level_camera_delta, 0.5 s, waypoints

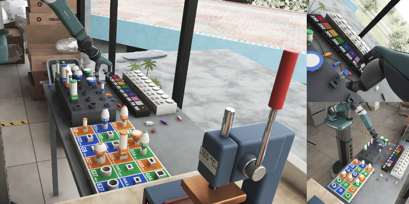R -207 613 1559, 0 100 0, 83 -1 56, 34, tips 15 13 124, 15 80 125, 7 44 74. Base. Camera 787, 4 42 90, 100 -10 0

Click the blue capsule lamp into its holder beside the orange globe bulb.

R493519512500498500479t500516499i501481498m500500499 B500500500
